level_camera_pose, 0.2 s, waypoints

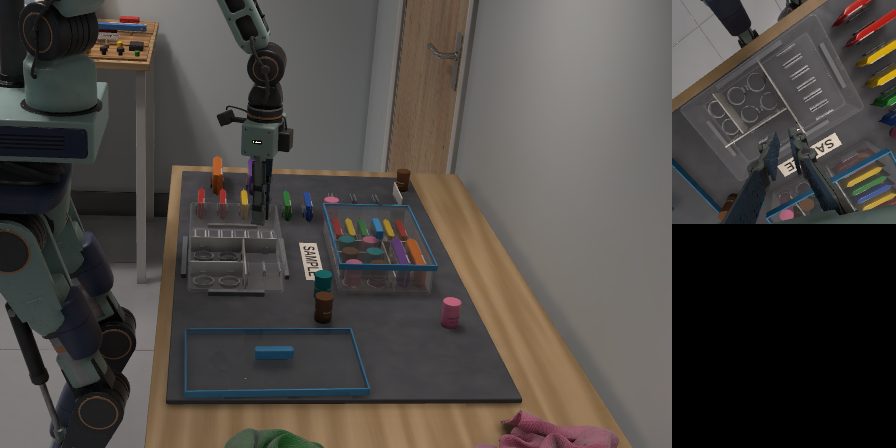R -84 708 1628, 1 100 0, 19 0 98, 18. Base. Camera 822, 3 41 91, 100 -8 0
R479677657501600500519500598018 B500500500

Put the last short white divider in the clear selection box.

R495677676502600501545498589018
